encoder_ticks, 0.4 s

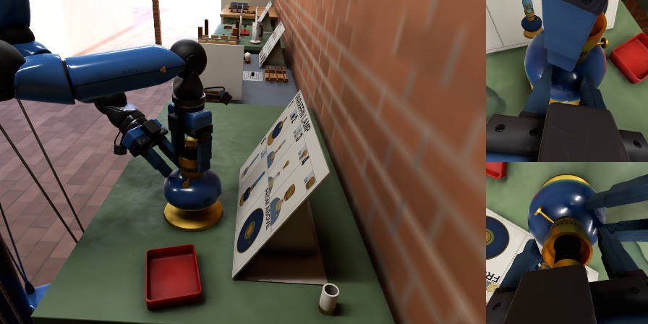R joints -32 23 73 0 -96 162, 495 49 960, 0 0 -100, -77 64 0, 80. L joints -19 -20 97 11 -22 -13, 443 73 919, 75 -33 -57, -41 -91 0, 40. Torso joints 845. Base. Camera 654 -620 1350, -5 86 -50, 100 9 4
1679,2304,2880,2047,960,3891,80,1829,1816,3153,2168,1794,1904,40,845,0,0,2048

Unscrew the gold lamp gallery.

1679,2307,2878,2047,959,3891,47,1829,1818,3151,2165,1795,1908,40,845,0,0,2048
